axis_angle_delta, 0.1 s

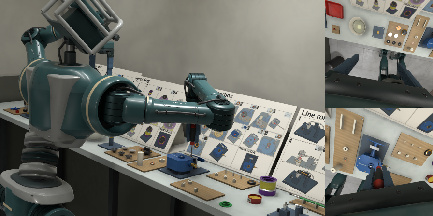R 454 -145 935, 0 0 -100, 55 -83 0, 21. L 330 276 1131, 0 0 -100, 0 -100 0, 110. Base. Camera -811 -1435 1416, 64 74 -20, 76 -64 5

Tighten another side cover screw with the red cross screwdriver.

right position: 0.0 0.0 -0.5; rotation: 0.00 0.00 -1.00 17.5; gripper: 0.0
left position: 0.0 0.0 0.0
